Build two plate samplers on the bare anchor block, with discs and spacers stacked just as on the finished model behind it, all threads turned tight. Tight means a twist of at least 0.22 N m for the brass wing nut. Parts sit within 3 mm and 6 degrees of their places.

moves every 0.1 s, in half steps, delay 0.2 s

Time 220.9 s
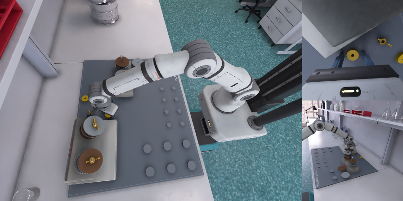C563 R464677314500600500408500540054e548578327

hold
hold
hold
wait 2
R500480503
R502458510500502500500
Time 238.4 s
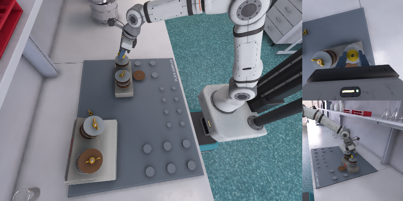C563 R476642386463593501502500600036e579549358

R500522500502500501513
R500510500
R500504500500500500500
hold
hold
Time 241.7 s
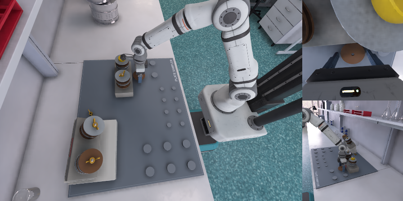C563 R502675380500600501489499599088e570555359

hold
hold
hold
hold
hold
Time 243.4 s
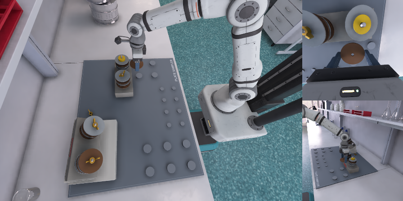C563 R496645381499600500489500599075e579549356

R429480515
R425498517
R438510514
R457510509500500500500
R479506504
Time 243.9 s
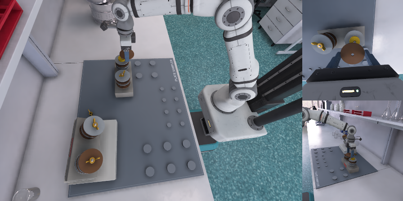C563 R479637385500600500489500599075e567558359

hold
hold
hold
R502508501
R502516501
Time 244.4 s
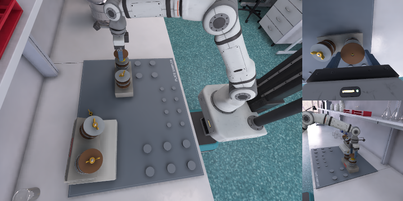C563 R477638386500600500489500599075e565560360

R502520501
R500520500
R500520500
R500522500500500500513
R501514498
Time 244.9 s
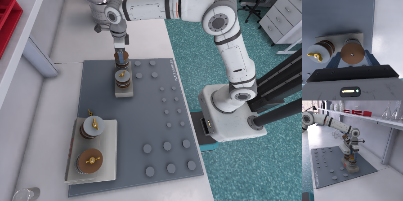C563 R477643386500600500489500599075e564561360

hold
hold
hold
hold
R498482499
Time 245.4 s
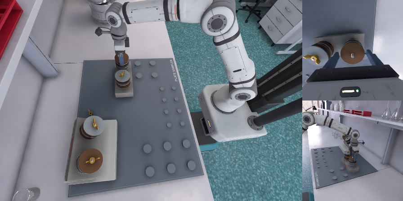C563 R477645386500600500489500599088e564561360

R497462495500498500500
R489454476500494503500
R478462454500490503472
R464480430497484503500
R455496415496480505500
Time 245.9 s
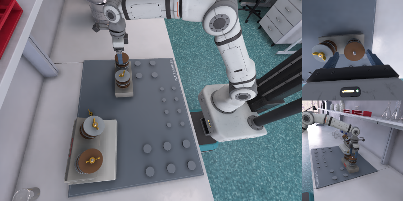C563 R474636379499600500484500599088e564560358

R451512407496480505500
R453522406498480506500
R455536410499482504500
R455544412499484504500
R455548415496484505500
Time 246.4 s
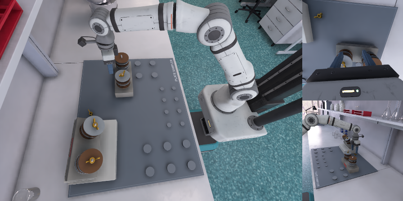C563 R462642356495600498467501594060e557565349

R457550417496484505500
R457552417498484506500
R457552417498484506500
R457552417498484506500
R458550418498484506500
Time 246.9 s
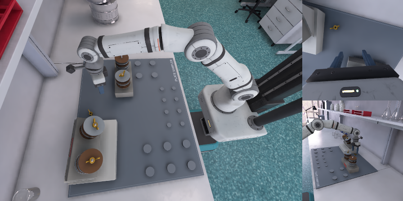C563 R451655334492600495453501589060e548577340

R459548421499484504500
R464544427499486504500
R471536443499490504500
R482522462499492504500
R491508482
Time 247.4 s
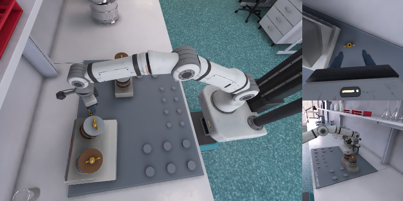C563 R442666317489599493444500583060e540592331

R497502495
hold
hold
R500516500
R500534500
R500542500
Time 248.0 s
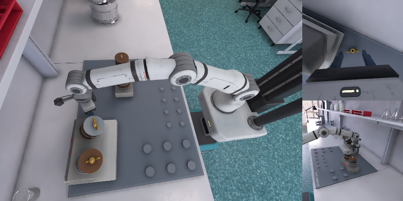C563 R441667314488599492442499582060e539594329

R500536500
R502520501
hold
hold
R500500500500500500472
